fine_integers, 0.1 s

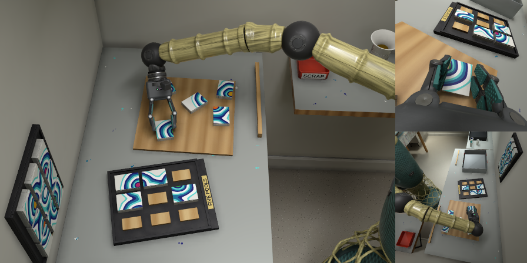R 923 15 44, -45 62 -63, 81 58 -1, 54. Base. Camera 375 908 1384, 26 -55 -80, -90 -44 1
92316,1505,4367,-10534,-20521,-4911,5414,0,0,0

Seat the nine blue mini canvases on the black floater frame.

92341,1484,4933,-10534,-20524,-4910,4637,20,0,-1
